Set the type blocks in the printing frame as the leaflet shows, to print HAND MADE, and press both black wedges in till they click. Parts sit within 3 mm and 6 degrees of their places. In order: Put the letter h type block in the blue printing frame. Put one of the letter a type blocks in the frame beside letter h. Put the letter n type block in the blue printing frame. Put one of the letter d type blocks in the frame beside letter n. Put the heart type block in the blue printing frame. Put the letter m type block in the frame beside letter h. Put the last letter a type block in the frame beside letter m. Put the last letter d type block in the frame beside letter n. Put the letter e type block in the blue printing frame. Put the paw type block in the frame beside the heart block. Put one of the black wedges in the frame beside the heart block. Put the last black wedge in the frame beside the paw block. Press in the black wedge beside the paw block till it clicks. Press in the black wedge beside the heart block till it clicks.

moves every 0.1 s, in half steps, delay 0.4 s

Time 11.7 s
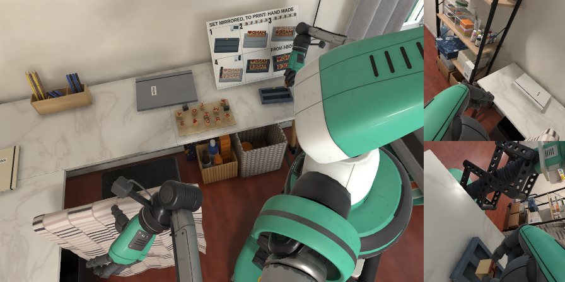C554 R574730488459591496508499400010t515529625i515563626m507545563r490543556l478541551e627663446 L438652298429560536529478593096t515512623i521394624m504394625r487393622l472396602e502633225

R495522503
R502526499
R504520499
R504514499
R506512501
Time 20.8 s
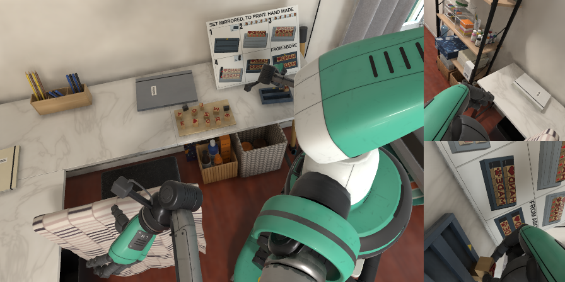C554 R567732488559580507490499599009t515531624i515565625m507545562r490543555l478542551e619700427 L438652298429560536529478593096t515512623i521394624m504394625r487393622l472396602e502634225

R507510500
R507510500
R504508499t501508498
hold
R502502499
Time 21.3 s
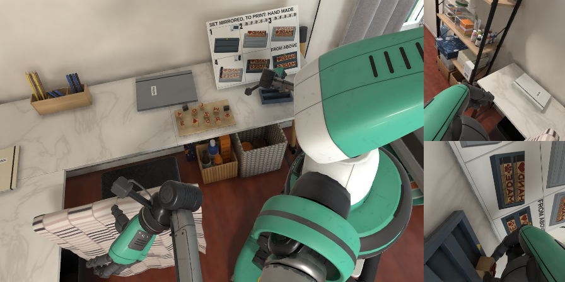C554 R568736488559580508489498599009t515532624i515566625m507545562r490543555l478542551e620701426 L438652298429560536529478593096t515512623i521394624m504394625r487393622l472396602e502634225

hold
hold
Rt500504499i501494499
R502498499t500501500i500500501
Rt500499500i500501500
R503496501t500498500i500501500
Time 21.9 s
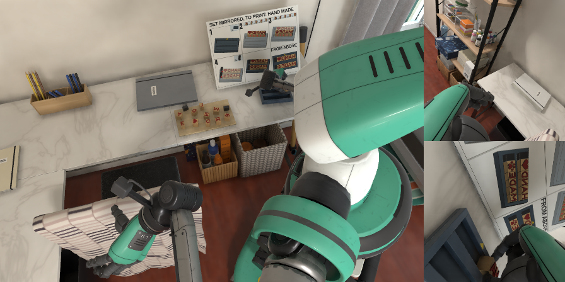C554 R568738488559580508489499599009t515531624i515566625m507545562r490543555l478542551e620701425 L438652298429560536529478593096t515512623i521394624m504394625r487393622l472396602e502634225

R501492502t500497500i500501499
R500484500i500502500
R495466496500498500500t500498500m500500501
R484452491498492501500t500497500i500501500m500499505r500499502l500499501
R451456477498478504500t500497500m500498507r500498506l501498505
R418472461499466506500t500497500m500498507r500498504l501497505
R401484453497458507500m499500506r500498506l501498505e476500511
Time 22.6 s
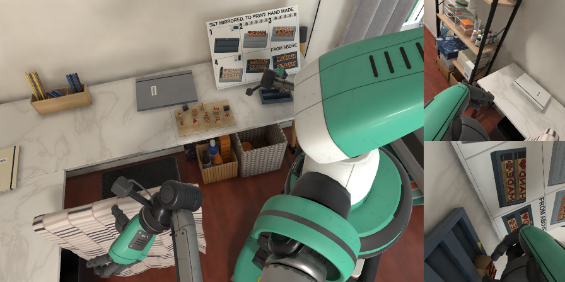C554 R568735488559580508489499599014t515528624i515569625m507545563r490543555l478542551e620700426 L438652298429560536529478593096t515512623i521394624m504394625r487393622l472396602e502634225

R398490453497456507500m499501504r500499505l500500503
R398496453496454508500m500500502r500499505l500500503
R400500452494454509500m500500502r500500502
R398500453493454507500r500500501
R398500453494454506500m500501501l501500501
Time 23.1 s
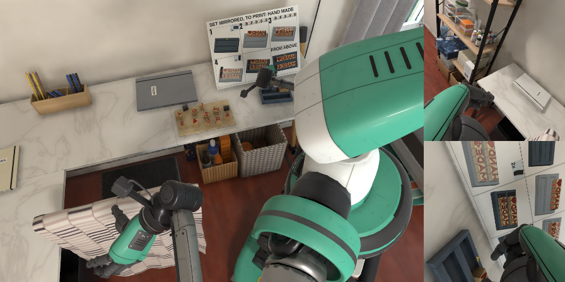C554 R550727480552583522462499593017t515525624i515570625m506543572r490540562l479539556e615700429 L438652298429560536529478593096t515512623i521394624m504394625r487393622l472396602e502633225

R398502453494454506500
R399502454493454507500l500500501
R399504454492456506500
R399508454492456506500
R401516456492456506500
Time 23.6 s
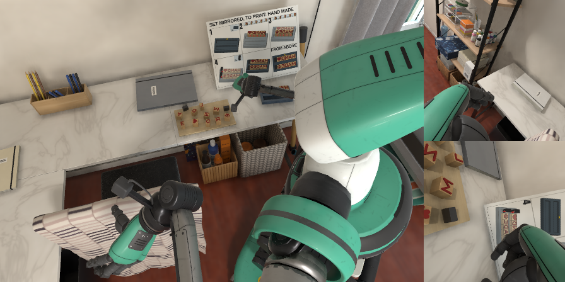C554 R521726468535586537427500569017t515524624i515570625m506543574r490540566l479539559e604703430 L438652298429560536529478593096t515512623i521394624m504394625r487393622l472396602e502633225

R406520460491458504500
R423518468492464503500
R446514476495474503500
R472510487497486502500
R491504497
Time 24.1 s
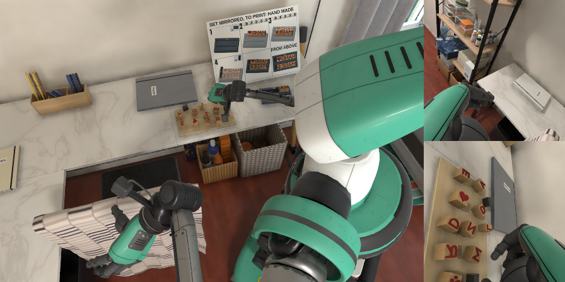C554 R494729456515590541406501534017t515524624i515570625m506544574r490540566l478539560e590704429 L438652298429560536529478593096t515512623i521394624m504394625r487393622l472396602e502633225

hold
hold
R500508500
R499516503
R499520503500498500500
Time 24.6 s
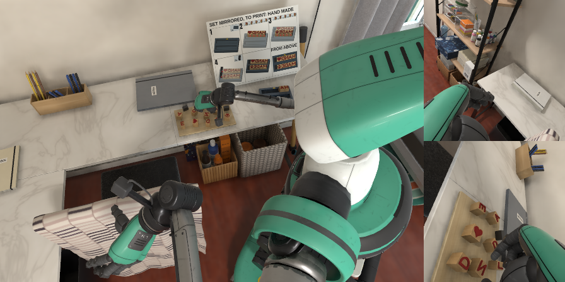C554 R483732451508591540402501518017t515524624i515570625m506544574r490540566l478539560e586704429 L438652298429560536529478593096t515512623i521394624m504394625r487393622l472396602e502633225

R500520500
R500518500
R500514500
hold
hold
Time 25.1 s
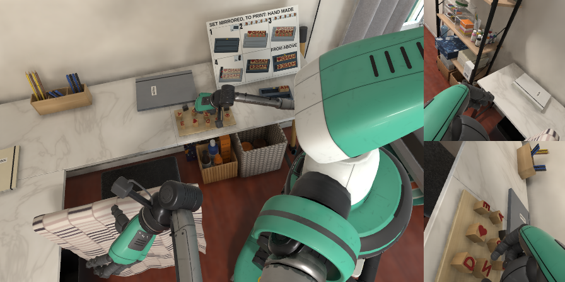C554 R483736452508591540402501518017t515524624i515570625m506544574r490540566l478539560e587705428 L438652298429560536529478593096t515512623i521394624m504394625r487393622l472396602e502633225

hold
Rt500504500i500496500
hold
Ri500495500
Rt500503500i500495500
Rt500503500i500495500
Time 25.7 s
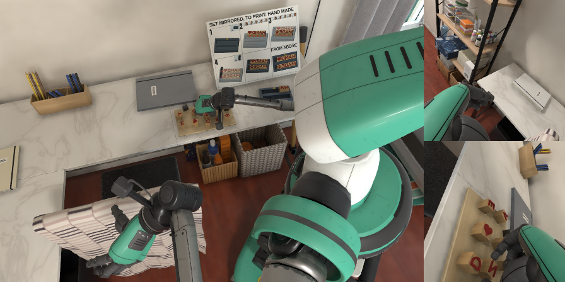C554 R483737452508591540402500518016t515525624i515569625m506544574r490540566l478539560e587705428 L438652298429560536529478593096t515512623i521394624m504394625r487393622l472396602e502633225

Rt500501500i500498500
Rt500505499i500495498m500500499r500500499l501500499
Rt501509498i501491497m500500497r500500497l501500497
R500486500t501511497i502490497
R500460500t501512497i502489497m500500497r500500497l501500497
R517444508501510502500m500500497r500500497l501500497
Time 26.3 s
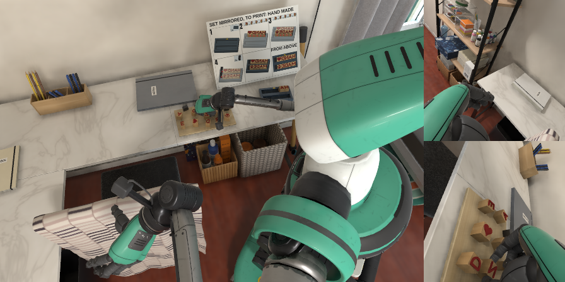C554 R483737452507591540402500518011t515528624i515565626m506544574r490540566l478539560e587705428 L438652298429560536529478593096t515512623i521394624m504394625r487393622l472396602e502633225

R549446523500524500500m500500497e521490517
R575460536500536500500m500500497r500500497l500500498
R589476544500544500500
R598490545499548498500m500500497r500501497l500501498
R599496547499548498500
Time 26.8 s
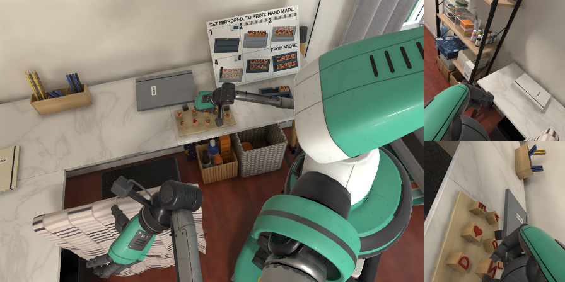C554 R486729453509591540403500523009t515529624i516563625m507544570r490540561l479539555e589703430 L438652298429560536529478593096t515512623i521394624m504394625r487393622l472396602e502634225

R600498548502548499500m500500497l500501498
R601500550502548499500
R601500550501550497500m500501498r499501499l500501499
R600500548501550497500
R600502548501548497500
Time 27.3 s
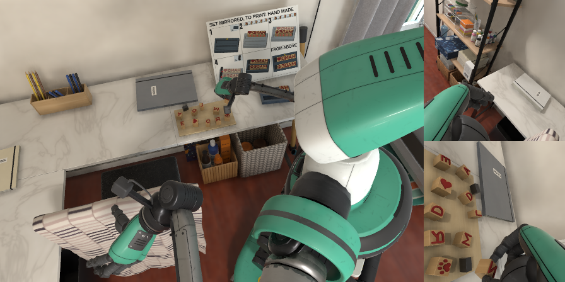C554 R511724465524592532420500560009t515529624i516563625m507544566r491541558l479540552e603703430 L438652298429560536529478593096t515512623i521394624m504394625r487393622l472396602e502634225

R600508548500548500500m500500499r500501499
R600514548500548500500
R599520547501548497500
R586522541501542497500e524496489
R566520533499532498500
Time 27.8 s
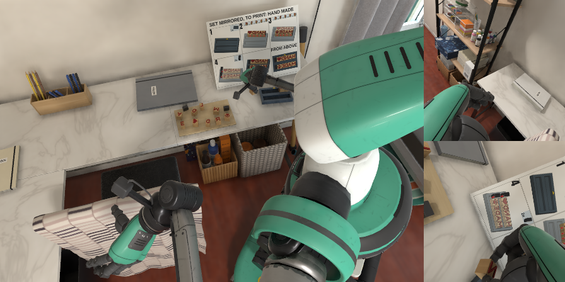C554 R539725477536592519454500589010t515529624i516563625m507545563r490541557l478541551e614702427 L438652298429560536529478593096t515512623i521394624m504394625r487393622l472396602e502634225

R542514520502520499500
R519508507502508499500
hold
hold
hold
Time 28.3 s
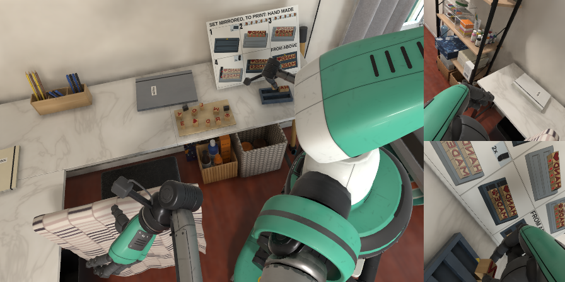C554 R561730487540592504488501599010t515529624i516563625m507545562r490542556l478541551e620701424 L438652298429560536529478593096t515512623i521394624m504394625r487393622l472396602e502633225

hold
R497502502499502498500
R495506503496504498500
R497514502
R500522500
R504524499
